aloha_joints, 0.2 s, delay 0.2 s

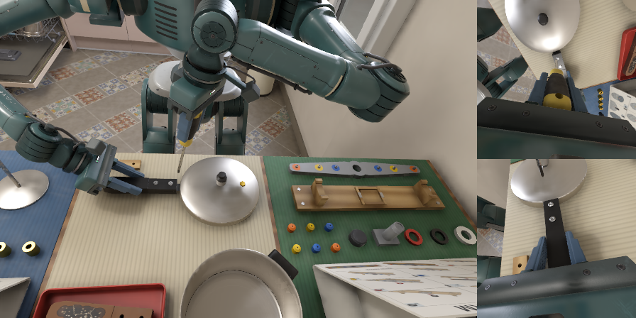R joints 36 67 -69 117 -73 41 -68, 332 -136 28, 0 78 -63, 100 0 0, 33. L joints 84 20 -73 117 -90 96 155, 332 -12 212, 0 -18 -98, 85 -52 9, 31. Torso joints 409. Base. Camera 725 3 584, -64 16 -75, 8 99 13
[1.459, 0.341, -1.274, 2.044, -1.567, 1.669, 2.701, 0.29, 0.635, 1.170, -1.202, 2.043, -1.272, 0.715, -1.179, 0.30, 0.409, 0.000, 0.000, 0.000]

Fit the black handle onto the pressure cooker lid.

[1.496, 0.101, -1.399, 1.843, -1.601, 1.739, 2.749, 0.00, 0.630, 1.167, -1.204, 2.039, -1.275, 0.710, -1.183, 0.00, 0.409, 0.000, 0.000, 0.000]
